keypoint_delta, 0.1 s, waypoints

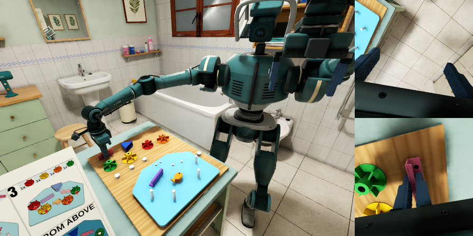R -356 498 592, 0 100 0, -69 1 72, 8. L 295 144 395, 0 100 0, 90 0 -43, 110. Base. Camera 527, -2 48 88, 100 5 0

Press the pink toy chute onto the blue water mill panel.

R500485500495500506505500494 L500499500 B500500500
